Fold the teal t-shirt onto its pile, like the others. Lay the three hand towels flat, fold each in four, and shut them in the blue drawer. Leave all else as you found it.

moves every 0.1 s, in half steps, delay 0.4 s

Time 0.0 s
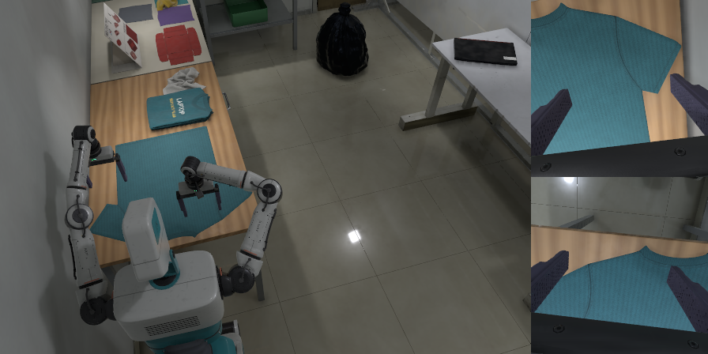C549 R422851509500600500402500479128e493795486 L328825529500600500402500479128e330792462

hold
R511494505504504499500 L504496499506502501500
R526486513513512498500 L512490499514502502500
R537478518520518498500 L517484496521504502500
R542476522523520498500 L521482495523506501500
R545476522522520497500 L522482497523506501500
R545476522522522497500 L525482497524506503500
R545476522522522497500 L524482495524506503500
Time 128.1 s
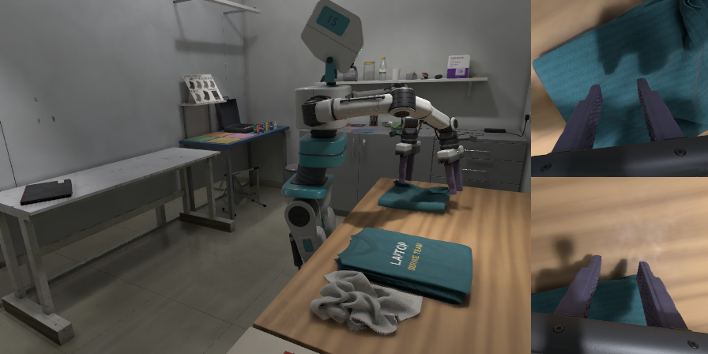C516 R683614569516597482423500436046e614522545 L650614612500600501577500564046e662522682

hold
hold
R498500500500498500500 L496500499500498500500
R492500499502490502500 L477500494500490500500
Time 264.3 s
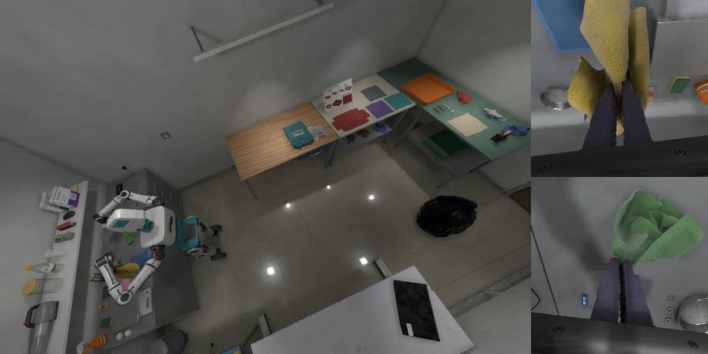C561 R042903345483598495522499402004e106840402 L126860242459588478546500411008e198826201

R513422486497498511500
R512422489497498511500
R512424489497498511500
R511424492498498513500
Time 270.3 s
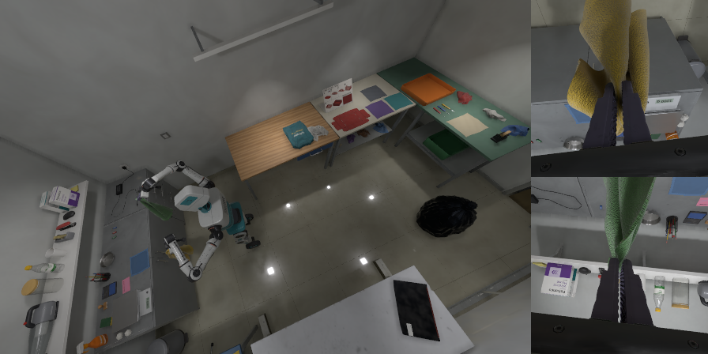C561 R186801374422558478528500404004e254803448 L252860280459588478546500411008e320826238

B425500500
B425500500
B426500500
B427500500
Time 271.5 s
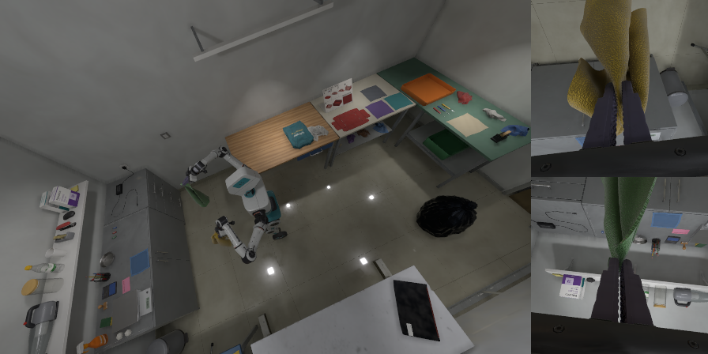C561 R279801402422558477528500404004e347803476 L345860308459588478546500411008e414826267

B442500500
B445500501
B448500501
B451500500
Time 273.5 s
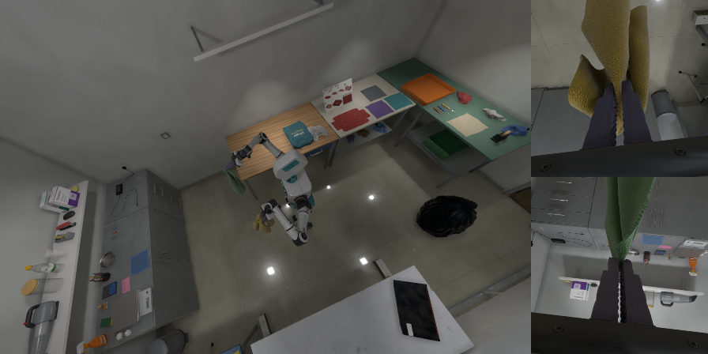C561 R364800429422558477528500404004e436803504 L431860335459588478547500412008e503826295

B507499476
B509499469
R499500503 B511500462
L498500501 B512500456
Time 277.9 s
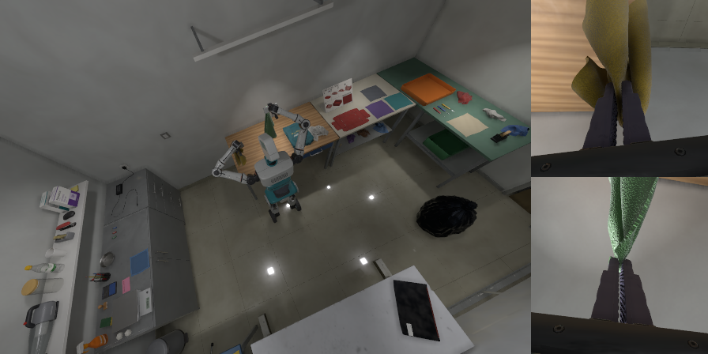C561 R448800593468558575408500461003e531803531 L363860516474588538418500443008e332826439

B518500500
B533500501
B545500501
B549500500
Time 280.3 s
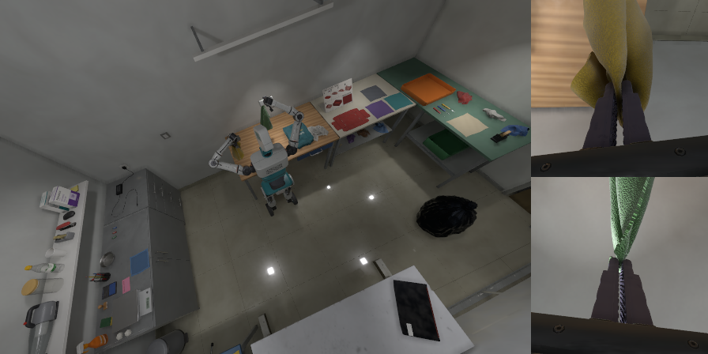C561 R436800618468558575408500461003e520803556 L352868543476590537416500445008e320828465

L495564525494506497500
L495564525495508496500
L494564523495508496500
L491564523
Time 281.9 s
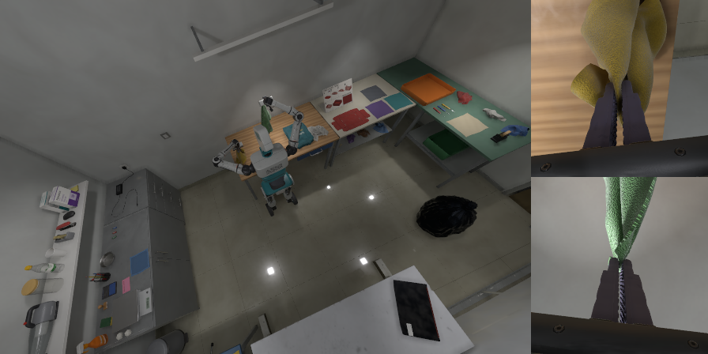C561 R436800618468558575408500461003e520803556 L345926566487595528409500458008e317849481

L478556557505504502500
L477550555506504503500
L477544555506502503500
L478538552505502502500
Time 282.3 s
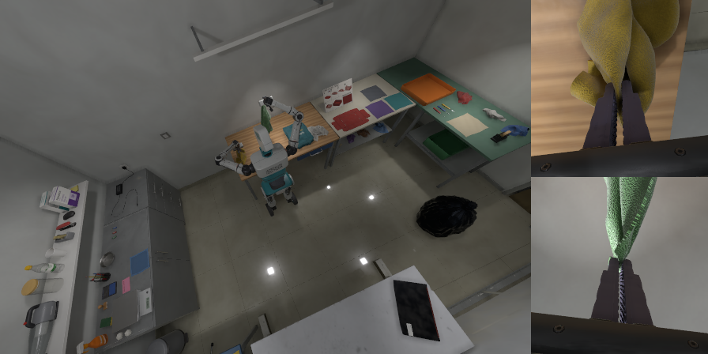C561 R436800618468558575408500461003e520803556 L340939577486594531409500459008e319854489

L479534551506502503500e523522535
L479528551508500503500e523518531
L480526549508500503500
L479524547506500503500
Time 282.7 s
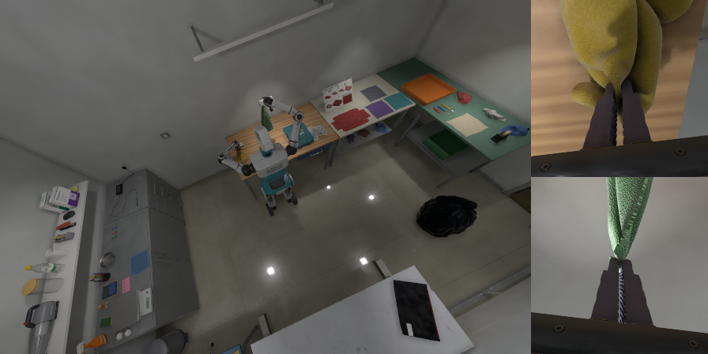C561 R436800618468558575408500461003e520803556 L335951590486593535408500461008e324863499

L482518543506500503500
L490510528
L496504509
L498502501
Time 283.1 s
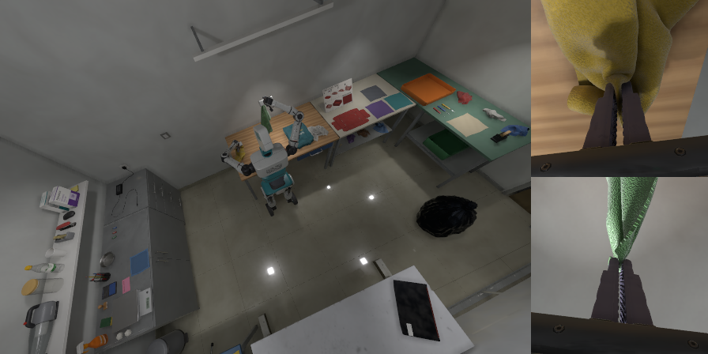C561 R436800618468558575408500461003e520803556 L331957600484591538408500461008e328867504

hold
hold
hold
hold
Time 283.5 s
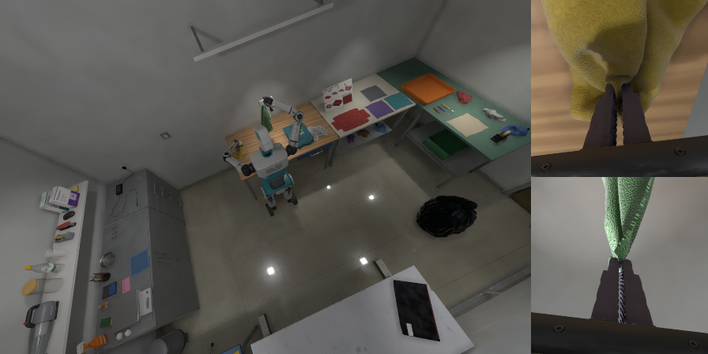C561 R436800618468558575408500461003e520803556 L329958604483590540408500461008e332870508

hold
hold
hold
hold
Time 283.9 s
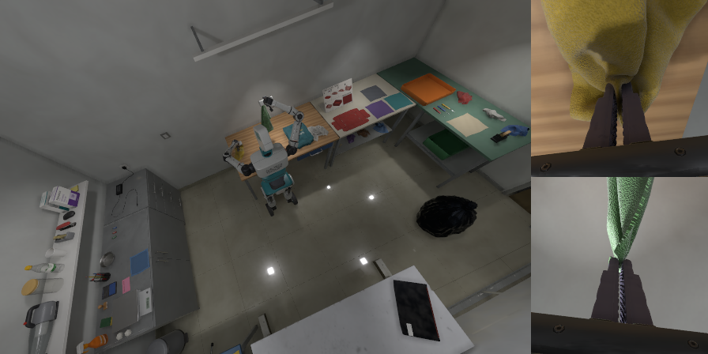C561 R436800618468558575408500461003e520803556 L329958604483590540408500461008e332870508

hold
hold
hold
hold
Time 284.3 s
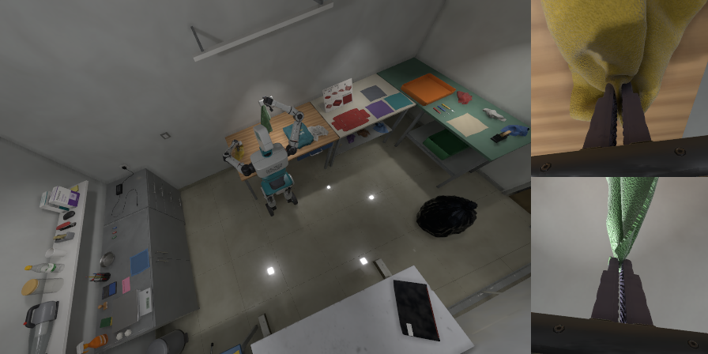C561 R436800618468558575408500461003e520803556 L329958604483590540408500461008e332870508

hold
hold
hold
hold
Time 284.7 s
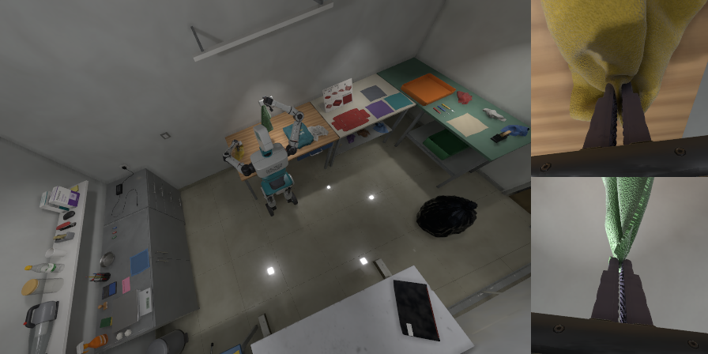C561 R436800618468558575408500461003e520803556 L329958604483590540408500461008e332870508

hold
hold
hold
hold
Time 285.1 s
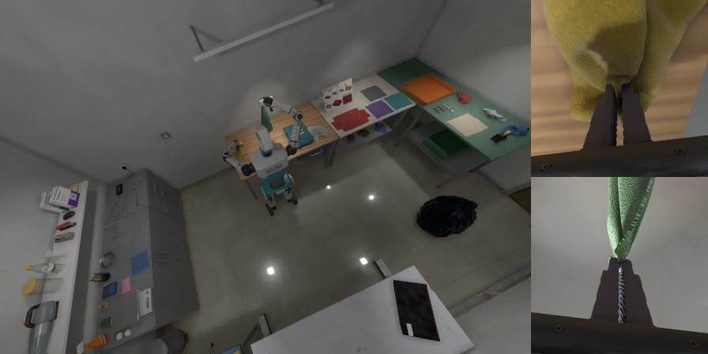C561 R436800618468558575408500461003e520803556 L329958604483590540408500461008e332870508

hold
hold
hold
hold
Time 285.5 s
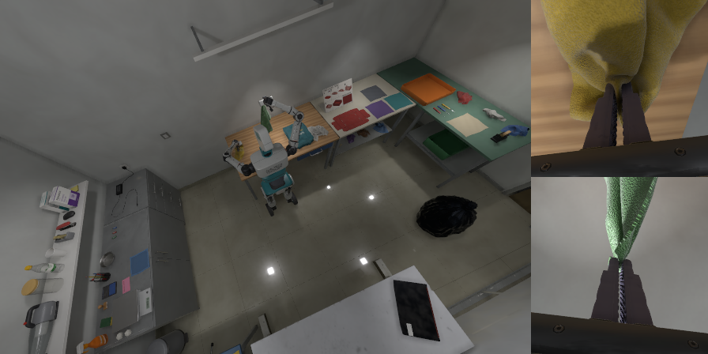C561 R436800618468558575408500461003e520803556 L329958604483590540408500461008e332870508

hold
hold
hold
hold
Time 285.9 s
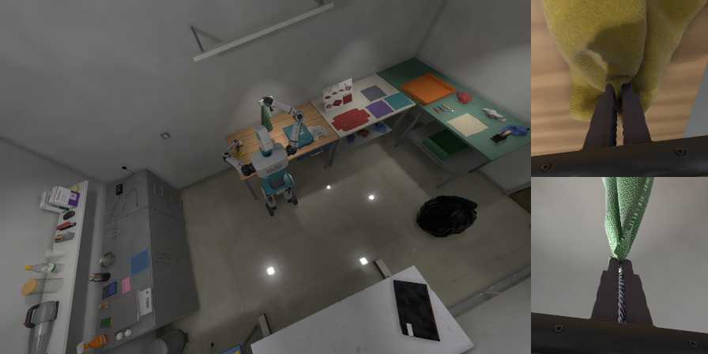C561 R436800618468558575408500461003e520803556 L329958604483590540408500461008e332870508

hold
hold
hold
hold
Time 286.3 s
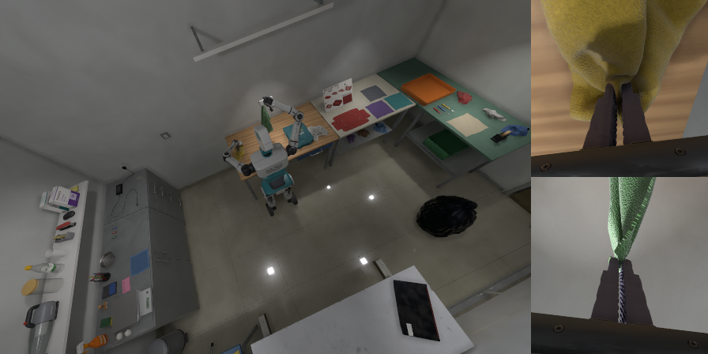C561 R436800618468558575408500461003e520803556 L329958604483590540408500461008e332870508

hold
L500502500500500500513
hold
hold
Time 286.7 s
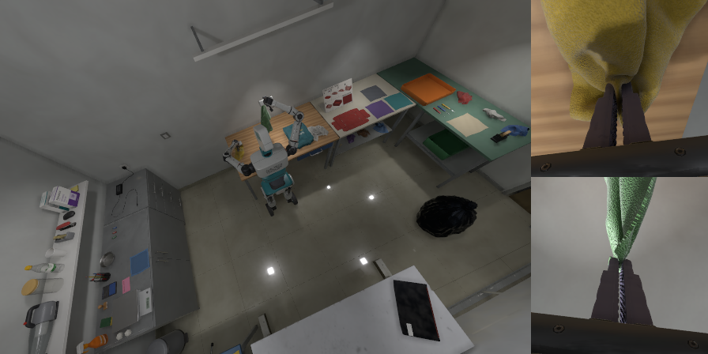C561 R436800618468558575408500461003e520803556 L329958604483590540408500461008e332870508

hold
L498500501500500500520
hold
L500498500500500500521
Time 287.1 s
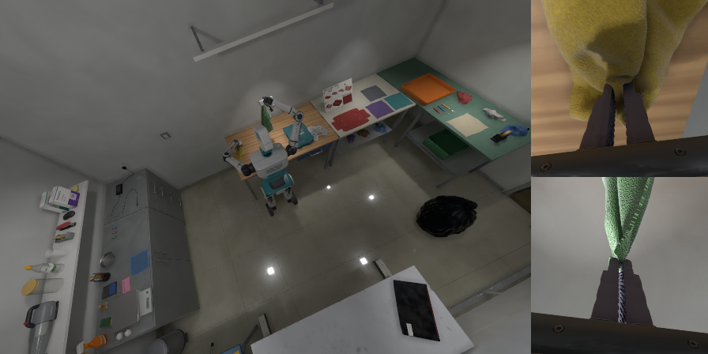C561 R436800618468558575408500461003e520803556 L329958604483590540408500461020e332870508

L500496500
L500492500500502500510
L503480496502504499500
L504462491502506499510
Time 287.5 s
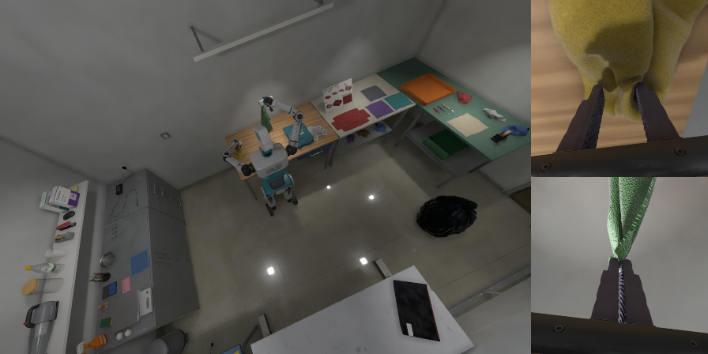C561 R436800618468558575408500461003e520803556 L329958605483590540408500461050e332870508

L507440483500508500500
L511426478500508500510e475452474
L512422476500508500500
L513426473500510500503
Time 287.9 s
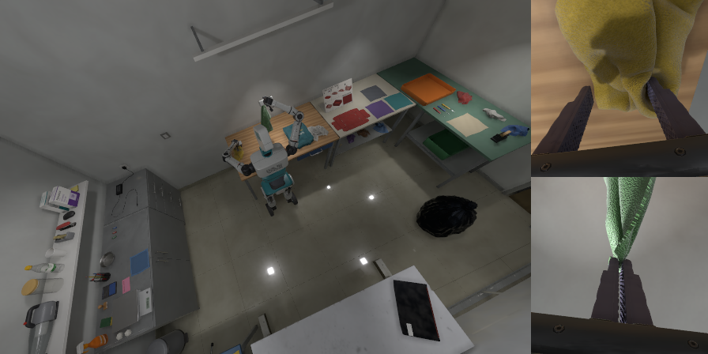C561 R436801618468558575408500461003e520803556 L329955604484590541407500463079e331869507

L518430475506516499500
L525434474511522499504
L531436473513524500500
L537438472513524500503
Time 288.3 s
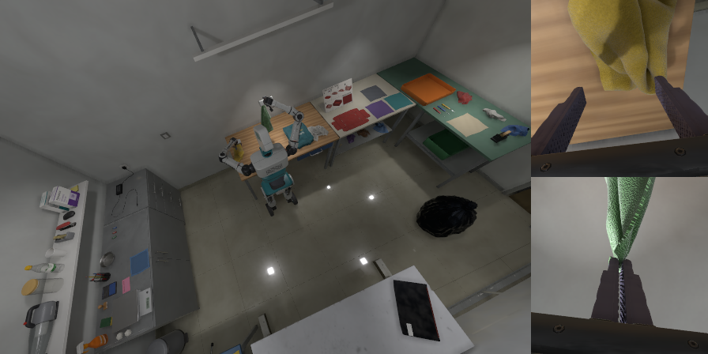C561 R436801618468558575408500461003e520803556 L331939599486589542405500469093e325860501

L545438470513524500500e480480445
L549438468513526500504e483480446
L550440467515526499500e487486448
L551440471515524499503
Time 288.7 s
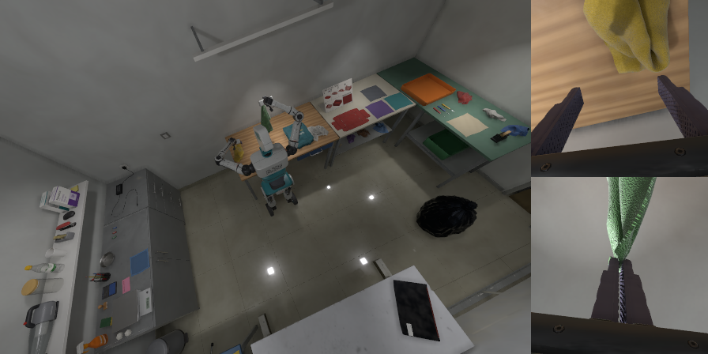C561 R436800618468558575408500461003e520803556 L338923592494585553401502487100e318854486

L551444473513524500500
L552444475513526500503
L549446477513526500500
L546450480512526498503
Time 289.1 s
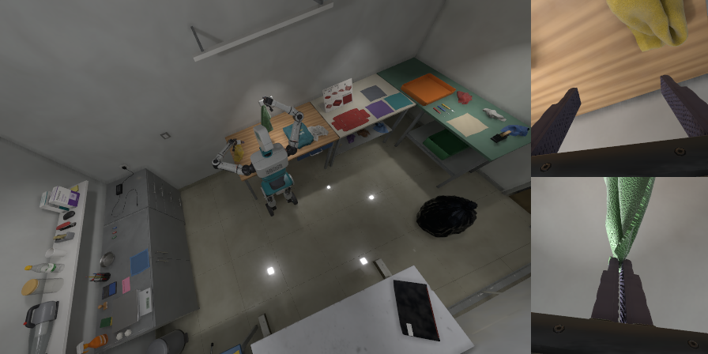C561 R436801618468558575408500461003e520803556 L348911586504579561400502504107e316851477

L545450488513524495500
L545452490514524493503
L545454490513524491500
L543454491513524491503
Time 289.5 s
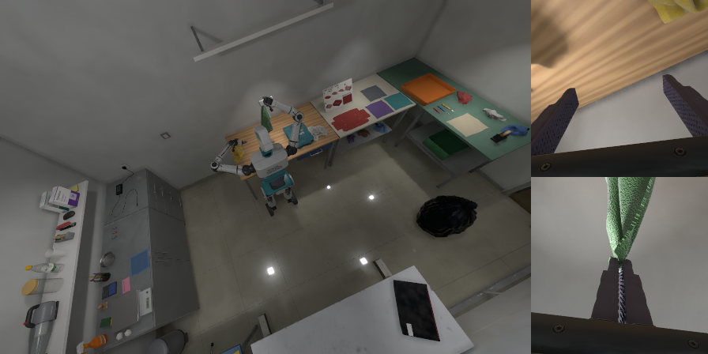C561 R436800618468558575408500461003e519803556 L359898580516572567403500523113e314850469

L545456492515524490500
L545458492515524490503e499504494
L544458493513524491500e500502500
L546458497514524493503e499502503
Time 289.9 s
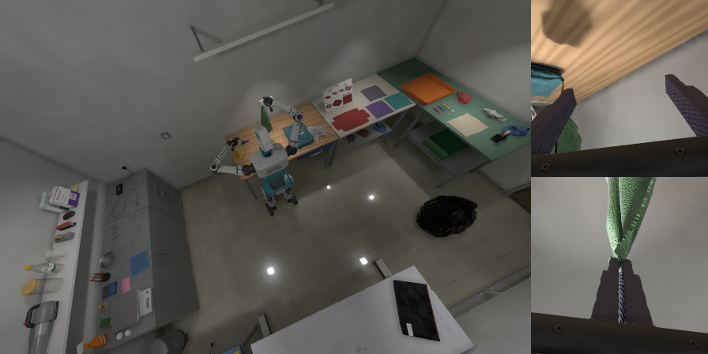C561 R436800618468558575408500461003e519803556 L369888578532564570408502540119e313851464

L546462498514524493500
L545464499513524491503
L546466501513524491500
L539468502513522491500
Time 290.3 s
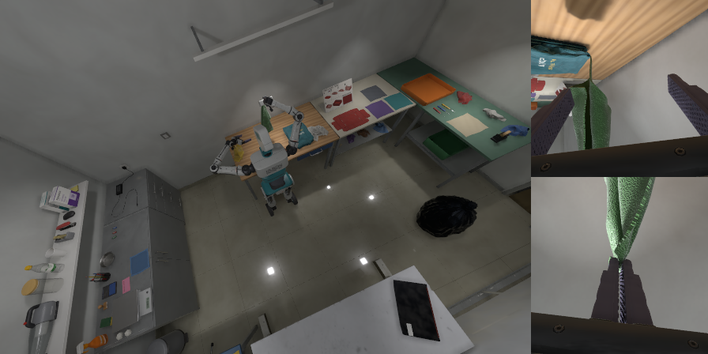C561 R436801618468558575408500461003e520803556 L379878576549553569417503556125e313852463

L523482501509514495500
L507494501
hold
hold
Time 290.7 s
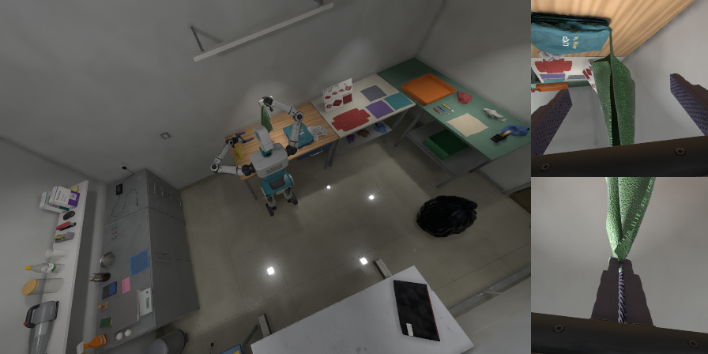C561 R436800618468558575408500461003e520803556 L389870577564543564429501571128e313854466

hold
hold
hold
hold
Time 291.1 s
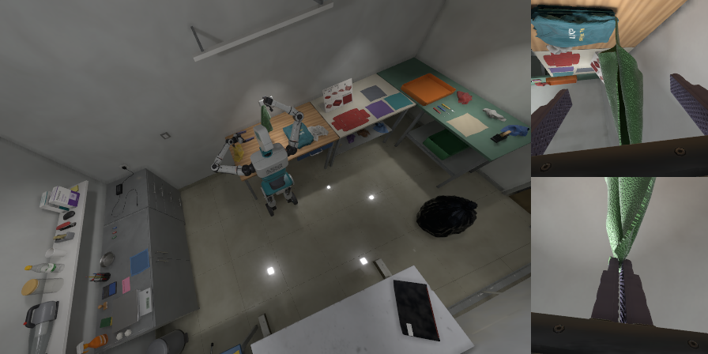C561 R436800618468558575408500461003e520803556 L390869577567540562432500573128e313855468

hold
hold
hold
hold
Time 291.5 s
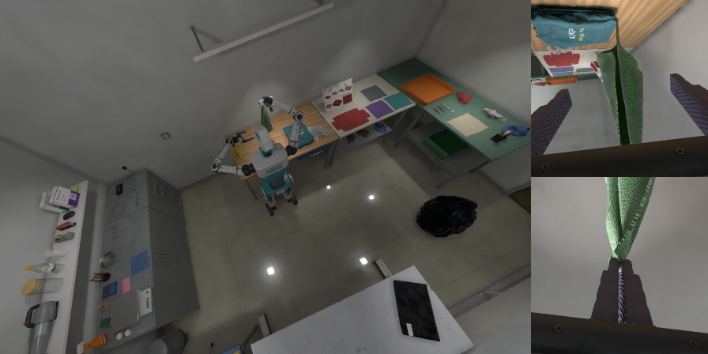C561 R436800618468558575408500461003e520803556 L390869577567540562432500573128e313855468

hold
hold
hold
hold
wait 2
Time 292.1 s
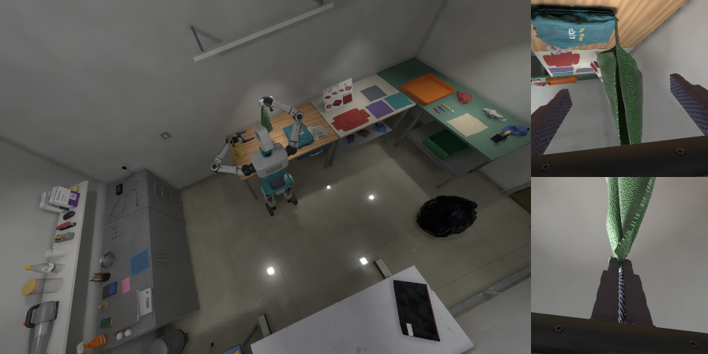C561 R436800618468558575408500461003e520803556 L390869577567540562432500573128e313855468

hold
R499504503494510510500 L500502500
R497510504489518522500 L502506499500498500500
R496512505488520524500 L501506497
R497512506488520524500 L499504498500498500500
R497512506488522524500 L499506498500498500500
R497510506489522526500 L502506499500496500500
R496510505489520526500 L502506499
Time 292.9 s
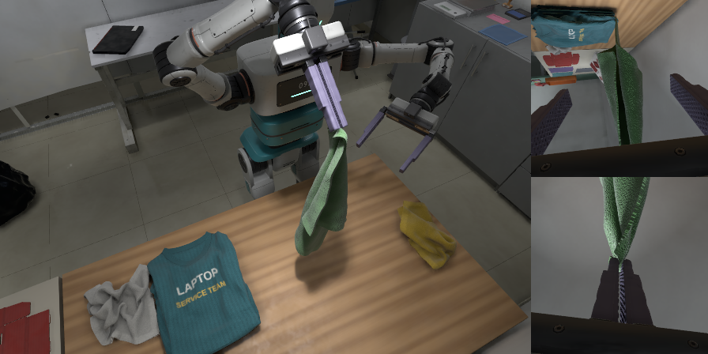C552 R537598350534559426593489534003e452600409 L581666393435540435571500429128e655651504

R503512496513520476500 L501504502500498500500
R503512496515520475500 L501506502
R505512496515520475500 L501506502500498500500
R504510494513520476500 L499506503
